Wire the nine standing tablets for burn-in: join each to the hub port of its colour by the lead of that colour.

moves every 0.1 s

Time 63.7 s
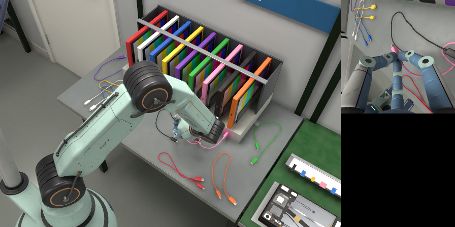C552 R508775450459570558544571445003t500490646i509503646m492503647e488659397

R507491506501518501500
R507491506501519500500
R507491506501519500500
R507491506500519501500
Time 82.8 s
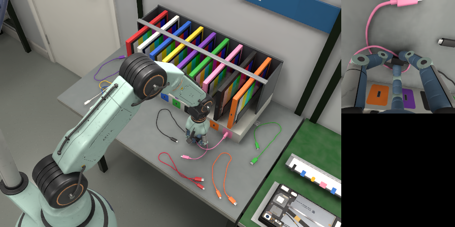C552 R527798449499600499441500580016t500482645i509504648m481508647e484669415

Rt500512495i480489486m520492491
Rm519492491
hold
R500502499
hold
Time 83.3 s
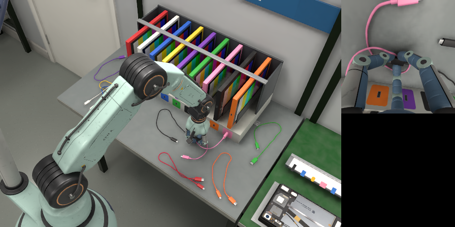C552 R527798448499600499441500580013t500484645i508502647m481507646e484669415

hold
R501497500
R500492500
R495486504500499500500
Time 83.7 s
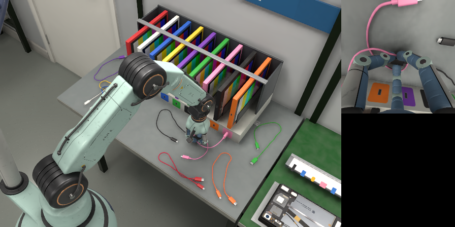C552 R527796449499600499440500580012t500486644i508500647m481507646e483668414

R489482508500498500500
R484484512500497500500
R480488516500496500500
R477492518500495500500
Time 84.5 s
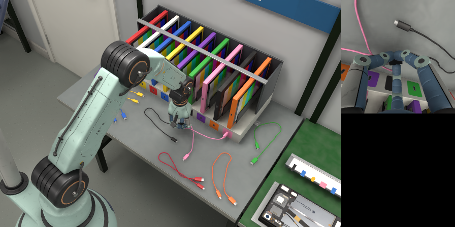C552 R508790463500600499431501572012t500485645i507495644m482506646e472662419

R478510518500496500500m518493491
R484514514500497501500
R487515510500498501500
R493512506
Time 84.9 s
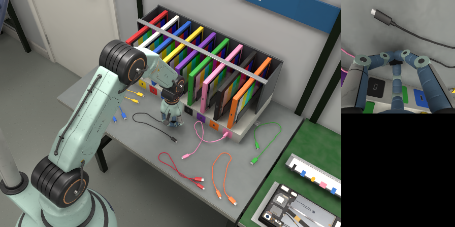C552 R502796468500600499428501569012t500485645i507495645m483507646e470665424

R498509502
R500506500
R500505500
hold
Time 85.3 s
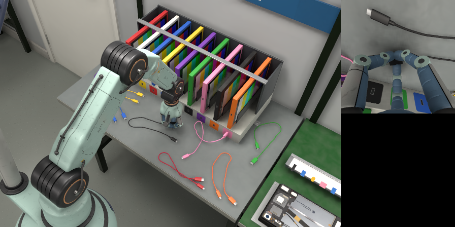C552 R501798469500600499428500569012t500485645i507495645m483507646e470667426

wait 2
Rt500504498i491499496m509496496
Rt500499500i499500500m501500500
Rt500498500i502501500m498501500
Rt500496500i504502500m497502500
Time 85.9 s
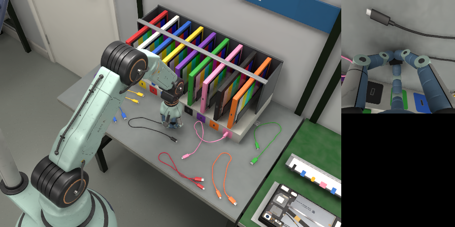C552 R501798469500600499428500569015t500483645i508495645m481508647e470667426

Rt500493500i511510500m495504499
Rt500495501i514515501m495505500
Rt500496501i511513501m499503500
Ri505508501m502501500
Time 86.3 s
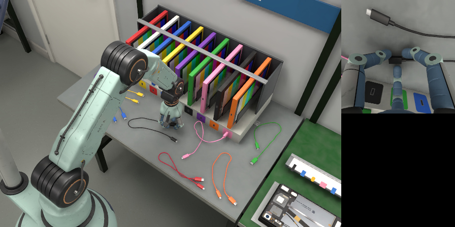C552 R501798469500600499428500569031t500477646i520508646m476512646e470667426

Ri501504501
R500499500
R500497500
R500495500
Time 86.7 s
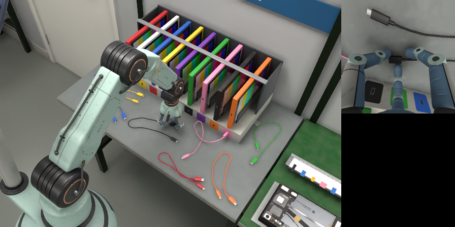C552 R501798469500600499428500569032t500476646i521512647m479512646e470667425

R500491500
R500485500
R500485500
R500492500
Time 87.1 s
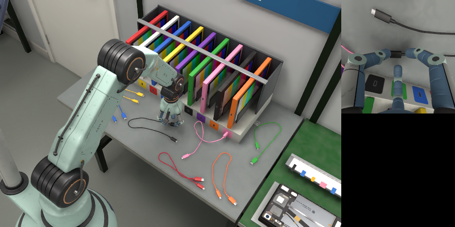C552 R501792469500600499428500569032t500476646i521512647m479512646e469663424

hold
hold
hold
R500497496500503499500
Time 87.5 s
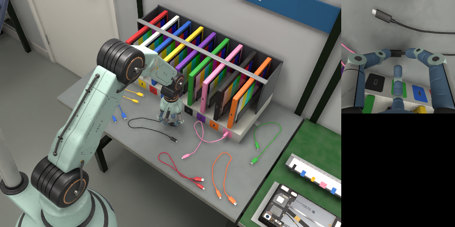C552 R502792469500600499428500569032t500476646i521512647m479512646e469663423

R500493491500507499500
R500490486501512500500
R501490484501516501500
R503491484500518501500
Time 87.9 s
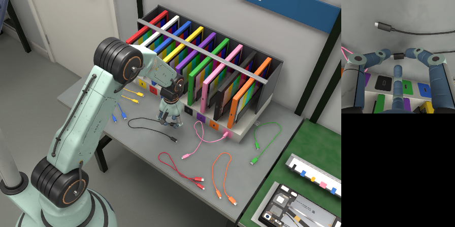C552 R502788463500600500440500580032t500476646i521512647m479512646e468659419

R504493486499518500500
R505496487499518500500
R505497488500518500500
R505498488500518500500
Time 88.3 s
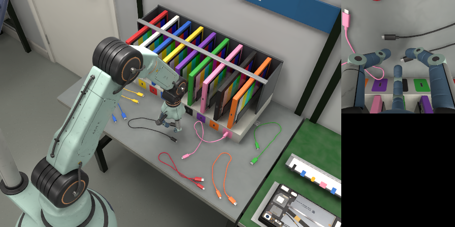C552 R504786458500600500464500593032t500476646i521512647m479512646e468656416

R506498488500517500500
R506499488500517501500
R505500488500518501500
R505500488500518500500
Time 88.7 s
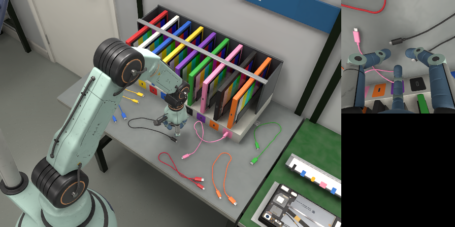C552 R506786452499600500490500600032t500476646i521512647m479512646e470655413

R505499488500518500500
R505499488500518500500
R505500488500517500500
R505500488500517500500
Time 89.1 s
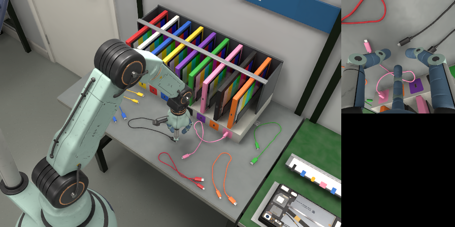C552 R508785447499600500517500599032t500476646i521512647m479512646e471653411

R505500488500518500500
R506500488500518500500
R506500488500518500500
R505499488500517500500
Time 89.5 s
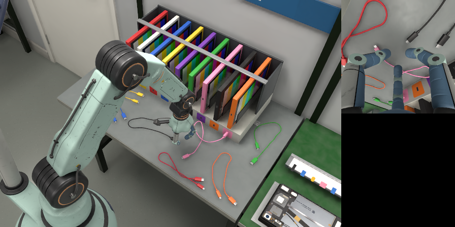C552 R511785442499600500543500590032t500476646i521512647m479512646e472653408

R505499488500517500500
R505500488500518500500
R505500488500518500500
R505499488500517500500
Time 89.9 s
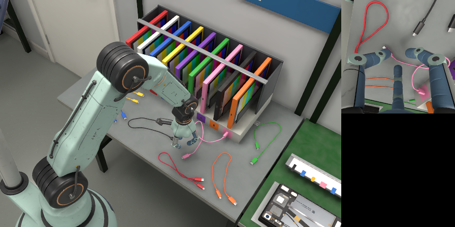C552 R513785437500600500566500575032t500476646i521512647m479512646e473652406

R505499488500518500500
R505500488500518499500
R505500488500517499500
R504500490500513500500
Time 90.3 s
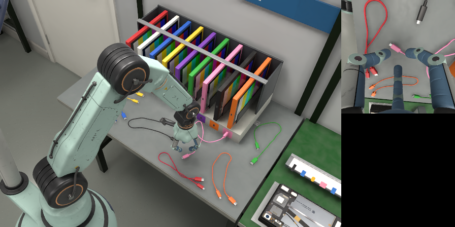C552 R515785431501600501583499555032t500476646i521512647m479512646e474651403

R503502493500509500500
R501511497500505500500
R500520500
R500520500
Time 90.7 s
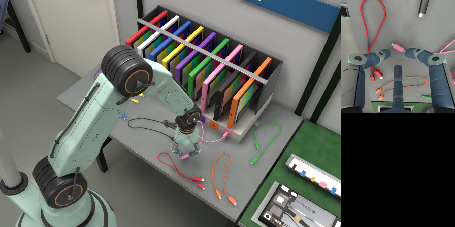C552 R515789430500600500588499548032t500476646i521512647m479512646e476653404

R500514500
R500507500
hold
hold
